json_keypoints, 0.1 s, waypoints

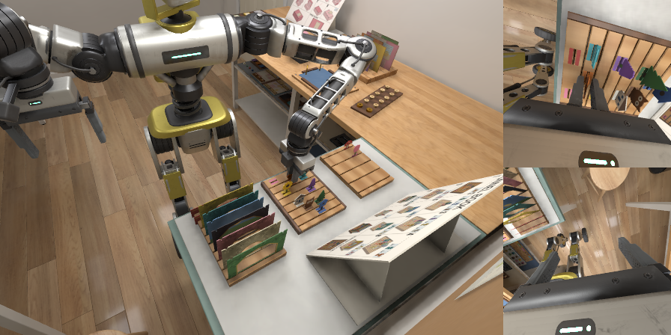R 298 -286 340, 0 0 -100, 0 -100 0, 110. L 333 235 55, 0 0 -100, 99 13 0, 14. Base. Camera 795 -110 700, -62 27 -73, 38 92 2
{"right": {"points": [298.1, -285.8, 459.7, 298.2, -220.7, 339.8, 298.1, -350.7, 339.7]}, "left": {"points": [333.8, 234.8, 175.5, 350.1, 237.1, 55.4, 316.6, 232.8, 55.5]}, "base": [0.0, 0.0, 0.000]}

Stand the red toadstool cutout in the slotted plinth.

{"right": {"points": [298.0, -285.9, 458.8, 298.1, -220.7, 338.9, 298.0, -350.7, 338.8]}, "left": {"points": [333.8, 234.8, 205.5, 350.2, 237.1, 85.4, 316.6, 232.8, 85.5]}, "base": [-0.2, 0.0, 0.000]}
